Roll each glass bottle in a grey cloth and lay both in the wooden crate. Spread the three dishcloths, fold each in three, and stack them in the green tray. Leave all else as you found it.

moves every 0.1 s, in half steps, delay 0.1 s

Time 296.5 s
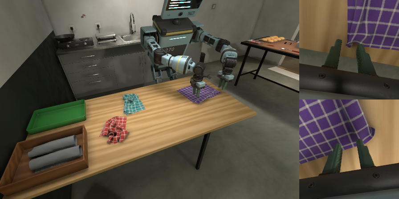C536 R587660479505600502538500407029e520596519 L642660500495600498463500593030e662598576

R473502553500494500500 L460502564500494498500
R473504551500494500500 L460502563500494500500
R473504551502494500500 L462504563502494500500
R475502552502494500500 L462504563502492500500
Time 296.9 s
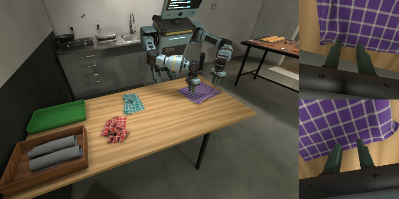C536 R581661491505600501542499409029e507597517 L634661514496600497459501591030e671600583

R473504551502494500500 L460504564502492500500
R473504551500492500500 L460502564500494500500
R474504549500494500500 L463504561500494500500
R480514542 L470516548
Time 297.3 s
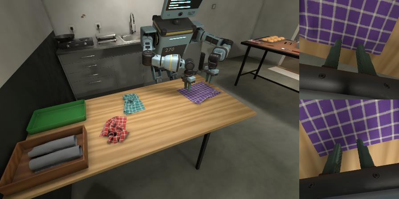C536 R575661502505600502546499411029e498598516 L625661528496600497454501589030e676602589

R483526535502498500500 L479528536
R484534531 L482532531
R485534527 L485532527
R490530518 L490530516
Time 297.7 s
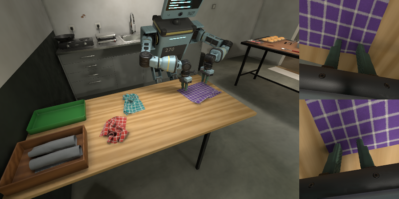C536 R571667509505600502547500412029e493601517 L621667536496600497453501588030e677605592

R496526507 L497526505
R500516500 L500516500
L500506500
hold
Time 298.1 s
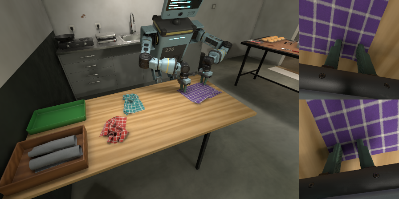C536 R570671511505600503547500412029e492603518 L620671537496600497453501588030e677608593

hold
R500502500
R500504500 L500502500
R500504500
R500504500 L500504500
